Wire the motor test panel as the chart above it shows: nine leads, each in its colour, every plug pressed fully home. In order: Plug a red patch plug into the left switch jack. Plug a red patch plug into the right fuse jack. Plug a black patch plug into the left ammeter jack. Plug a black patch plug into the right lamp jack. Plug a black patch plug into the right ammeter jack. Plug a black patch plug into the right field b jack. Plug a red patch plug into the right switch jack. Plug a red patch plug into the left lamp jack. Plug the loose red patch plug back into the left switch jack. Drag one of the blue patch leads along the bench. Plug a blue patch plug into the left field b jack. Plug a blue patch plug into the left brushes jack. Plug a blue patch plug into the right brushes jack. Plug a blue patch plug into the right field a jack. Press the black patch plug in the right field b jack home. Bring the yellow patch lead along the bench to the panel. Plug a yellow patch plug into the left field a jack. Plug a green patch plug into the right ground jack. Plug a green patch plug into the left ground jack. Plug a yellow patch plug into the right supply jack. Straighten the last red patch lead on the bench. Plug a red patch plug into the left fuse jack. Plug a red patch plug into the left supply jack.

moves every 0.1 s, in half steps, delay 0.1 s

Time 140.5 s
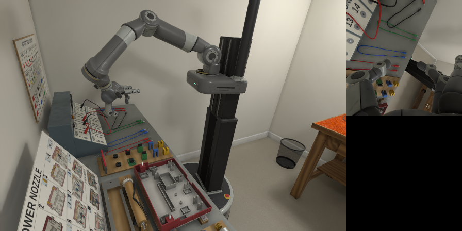C526 R437599479520581555547443567068t500454673i530625657m500545675r470625657e466496514

hold
R500500500
hold
Rt500502496m500497496
R498490505500496504500t500507491m500489485
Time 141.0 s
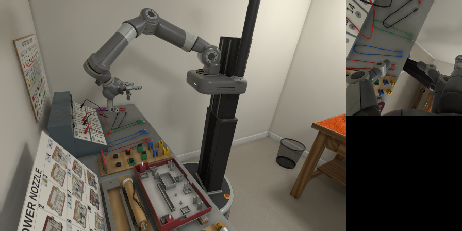C526 R438596480521581555547443567068t500454673i530625657m500545675r470625657e467493518

R496480513501490511500t500512486m500488486
R496482527502484517500t500511488m500489490
R496490540502480521500m500490496
R497498547502476526500m500490499
R498502548502474526500t500502499m500494499e516468544
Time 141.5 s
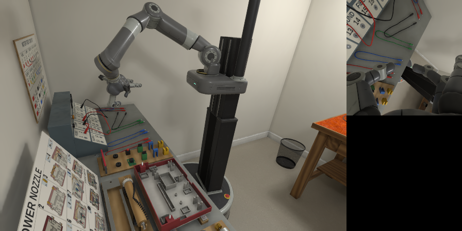C526 R436593487501582557545448573038t500467658i530625657m500528660r470625657e470486524

R500506547504474525500t500502501m500495500e513474543
R498508548504474525500t500505502m500496500e515476537
R497510551504474525500t500506501e515478533
R497512551506474524500e512484532
R496514554506472521500t500504500e509490531
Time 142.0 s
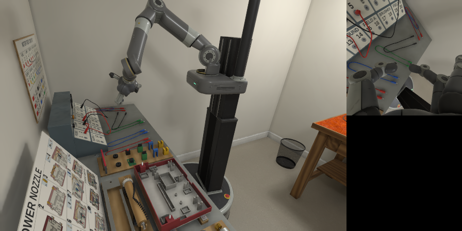C526 R434595501467576556537456582025t500472658i530625657m500521660r470625657e474478535

R495516556508470520500t500504500e507496535
R494516559509468518500e503502537
R493520562512468514500t500501499i500499501m500496499r500499501e499508541
R491522565513470509500t500501500i500501500m500499500r500500499e499514546
R490526568515468503500t500502499i500499501m500497499r500499501e500518549
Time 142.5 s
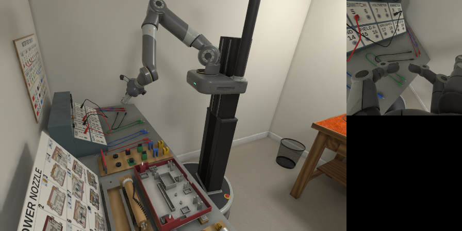C526 R432599517440564548519453586019t500476658i530624657m500519660r470624657e475478545

R489526566519470497500t500501500i500500499m500502500r500501499e500520554
R490526564520472492500t500501500i500499500
R487526558520474487500i500503497m500502501
R487524554520476483500
R489522548521478480500i500505496e514502540
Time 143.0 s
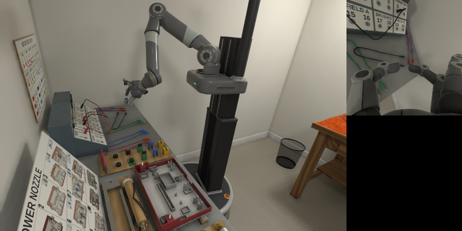C526 R428607535432561542492438578020t500477658i530621661m500520660r470625657e476482559

R489522544520480478500i500505496e514500536
R488522542519482475500e514496527
R488518538519482475500i500501499
R490518534516482474500
R490518534515482472500
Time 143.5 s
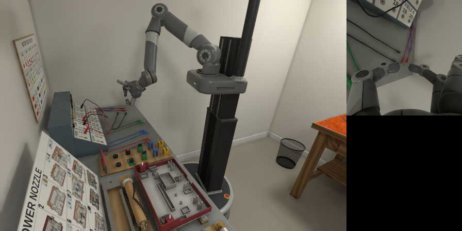C526 R425613546439567541463429560020t500477658i530624658m500520660r470625657e479482567

R490518530515482472500
R490516528513482473500e508496507
R489516526513482473500e506498508
R490516525512482471500e504498503
R491516522512482471500e500498500
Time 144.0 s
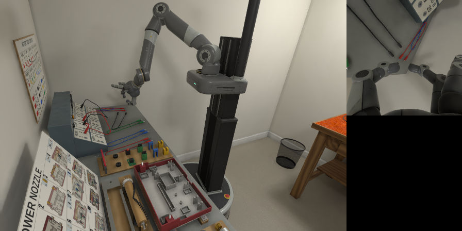C526 R423618554450576542436435541020t500477658i530623658m500520660r470625657e481480569

R491516522511480469500e498502501
R490518521510480470500
R490518521508480471500
R491516518508480471500
R492516515508480471500
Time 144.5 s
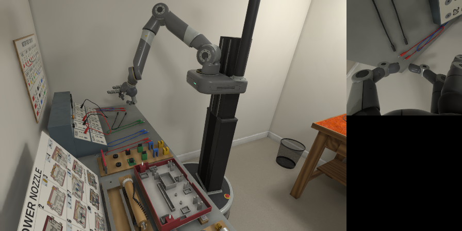C526 R420623560465584542414454521020t500477658i530623658m500520660r470625657e481481569

R491516513508478471500e492518506
R493516513506478472500e493522513
R495514512505480475500
R495512507503484480500
R497510504503486483500
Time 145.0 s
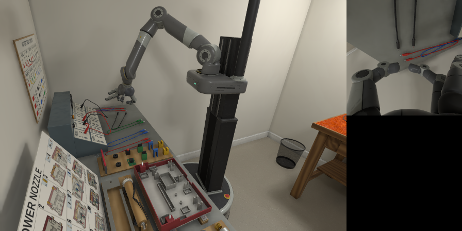C526 R419628564479588542403477500020t500477658i530623658m500520660r470625657e479485570

R499506503503490487500
R501504502501494493500
hold
hold
R499522498512506501500
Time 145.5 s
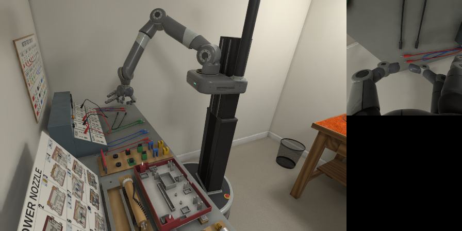C526 R418629564483590541401485493020t500477658i530623658m500520660r470625657e477488571

R498542496523510502500
R496550493528510502500
R497550495528510502500
R498548496528510502500e456574435
R498548496526510502500
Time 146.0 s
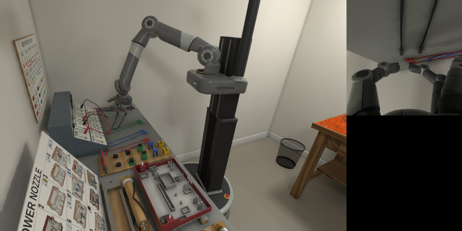C526 R418641564487579560401485499020t500477658i530623658m500520660r470625657e467499557

R498542496517506503500
R499530498
R503522501
R501518502
R499514498
